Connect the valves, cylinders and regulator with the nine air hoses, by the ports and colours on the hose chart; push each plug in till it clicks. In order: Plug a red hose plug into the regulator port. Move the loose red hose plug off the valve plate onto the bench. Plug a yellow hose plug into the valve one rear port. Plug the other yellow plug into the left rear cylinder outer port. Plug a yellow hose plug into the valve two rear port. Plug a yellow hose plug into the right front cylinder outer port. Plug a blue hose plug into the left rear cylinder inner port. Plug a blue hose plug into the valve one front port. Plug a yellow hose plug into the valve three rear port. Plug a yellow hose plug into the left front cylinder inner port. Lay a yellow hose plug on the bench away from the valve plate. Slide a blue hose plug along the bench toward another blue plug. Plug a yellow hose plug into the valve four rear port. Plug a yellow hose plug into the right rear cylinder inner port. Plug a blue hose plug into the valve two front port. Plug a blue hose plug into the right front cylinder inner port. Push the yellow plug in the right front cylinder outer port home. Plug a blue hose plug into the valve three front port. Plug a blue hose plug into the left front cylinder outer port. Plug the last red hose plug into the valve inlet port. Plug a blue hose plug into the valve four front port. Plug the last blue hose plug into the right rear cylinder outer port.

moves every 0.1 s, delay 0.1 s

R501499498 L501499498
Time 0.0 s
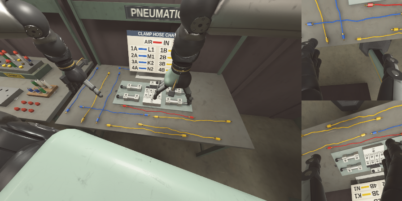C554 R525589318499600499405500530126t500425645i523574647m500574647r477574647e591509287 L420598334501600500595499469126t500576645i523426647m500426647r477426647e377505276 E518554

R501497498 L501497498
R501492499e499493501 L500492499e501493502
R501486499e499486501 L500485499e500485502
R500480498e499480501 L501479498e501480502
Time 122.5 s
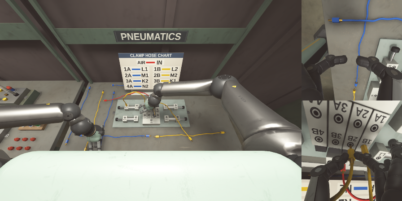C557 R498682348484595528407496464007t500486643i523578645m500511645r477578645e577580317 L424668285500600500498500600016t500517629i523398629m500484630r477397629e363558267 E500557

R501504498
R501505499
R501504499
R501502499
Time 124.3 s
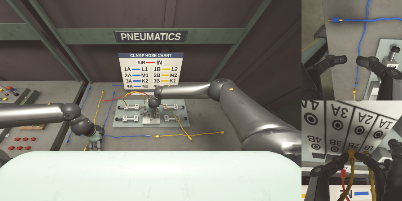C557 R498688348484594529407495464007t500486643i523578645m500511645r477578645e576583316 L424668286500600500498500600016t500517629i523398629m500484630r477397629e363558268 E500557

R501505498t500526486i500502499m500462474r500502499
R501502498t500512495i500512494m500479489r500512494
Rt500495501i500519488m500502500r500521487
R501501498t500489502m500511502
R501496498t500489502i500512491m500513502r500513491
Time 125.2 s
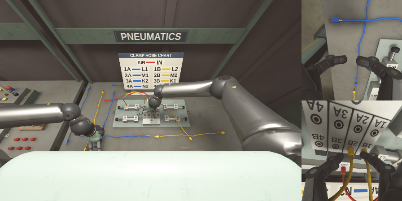C557 R499683345484595528407495464032t500474645i523602630m500524646r477603629e577581316 L424668286500600500498500600016t500517629i523398629m500484630r477397629e363558267 E500557

R504487472
R502493464
R501497458
R500500456e498506498
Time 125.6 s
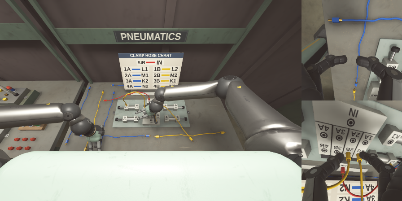C557 R500678333484595528407495464030t500475645i523602629m500523646r477603629e581580316 L424668286500600500498500600016t500517629i523398629m500484630r477397629e363558267 E500557

R500500456
R500500456
R500501455
R500500456
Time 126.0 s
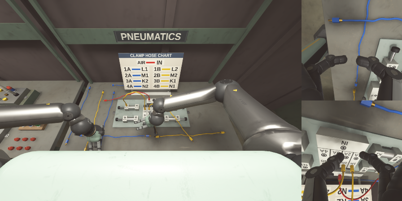C557 R500678313484595528407495464030t500475645i523602629m500523646r477603629e580584314 L424668286500600500498500600016t500517629i523398629m500484630r477397629e363558268 E500557

R500500455e483513497
R499500455e478511499
R499500458e470504502
R500500475e477497504
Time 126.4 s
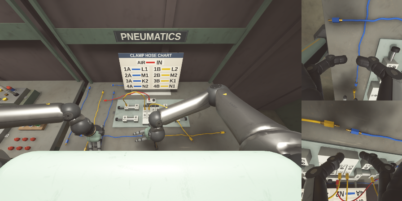C557 R500678294484595528407495464030t500475645i523602629m500523646r477603629e574589313 L424668286500600500498500600016t500517629i523398629m500484630r477397629e363558268 E500557

hold
hold
hold
hold
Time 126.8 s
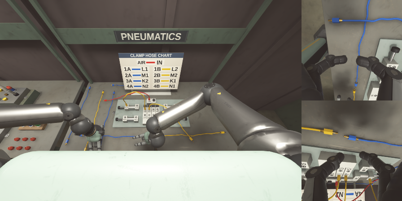C557 R500678290484595528407495464030t500475645i523602629m500523646r477603629e568589314 L425668286500600500498500600016t500517629i523398629m500484630r477397629e364558268 E500557

B500499500
B500491501
B500477502
B500461503
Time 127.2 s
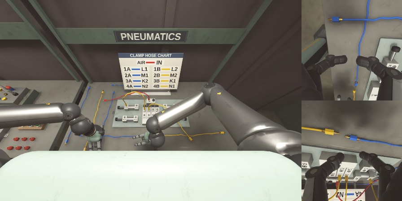C557 R501678291485595528407496464030t500475645i523602629m500523646r477603629e569589314 L425668286501600500498500600016t500517629i523398629m500484630r477397629e364558268 E500557

B500451503
B500446504
B500450504
B500458503
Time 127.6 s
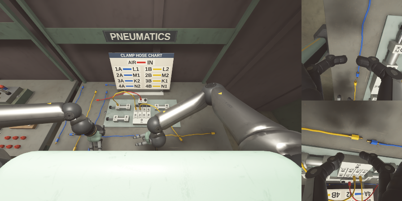C557 R500678291484595528407495464030t500475645i523602629m500523646r477603629e565589314 L425667286500600500499500600016t500517629i523398629m500484630r477397629e360558269 E500557

B500475502
B500491501
hold
hold
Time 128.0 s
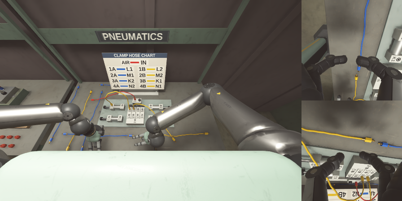C557 R498678291484595528407495464030t500475645i523602629m500523646r477603629e566589314 L423668286500600500498500600016t500517629i523398629m500484630r477397629e361558267 E500557

hold
hold
hold
hold
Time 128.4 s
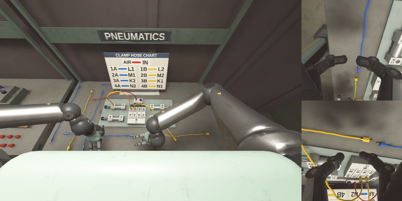C557 R500678290484595528407495464030t500475645i523602629m500523646r477603629e568589314 L425668286500600500498500600016t500517629i523398629m500484630r477397629e364558268 E500557

hold
hold
hold
R516494504494504506500e541484501 L519502500501491500500
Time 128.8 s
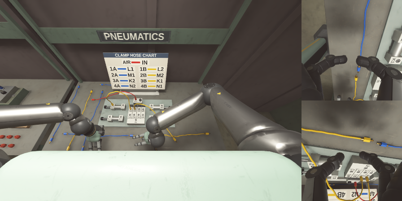C557 R500678291484595528407495464030t500475645i523602629m500523646r477603629e568589314 L424668286500600500498500600016t500517629i523398629m500484630r477397629e364558268 E500557

R531488509488509513500e583472493 L538505500501482499500
R538483513485511516500e599472478 L548506501501478499500
R539481515483511517500e596473464 L551507502501476499500
R538480515482511517500e584474455 L550508500501475499500
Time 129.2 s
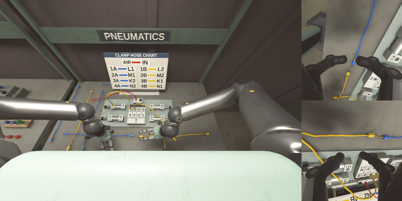C557 R511674294472595514406475479030t500475645i523602629m500523646r477603629e595580310 L440671286501600500472500596016t500517629i523398629m500484630r477397629e371563282 E500557

R539479515480512517500e572472451 L551508500501473498500
R541479515478513516500e557473452 L553509500501471498500
R541480516476512515500e540478460 L553509500501471498500
R543480517475511514500e527482469 L555509501501471497500
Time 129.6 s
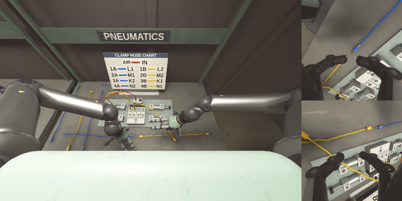C557 R528665301451587493413451508030t500475645i523602629m500523646r477603629e626569292 L462675287503600502436501577016t500517629i523398629m500484630r477397629e392573302 E500557

R543481516474510512500e516488480 L555509502501472497500
R543480517473510511500e508492491 L555509501500471497500
R540481515472509509500e500495501 L553508500500472497500e556512514
R540481515471507508500e493497512 L553508500500472497500e557507511
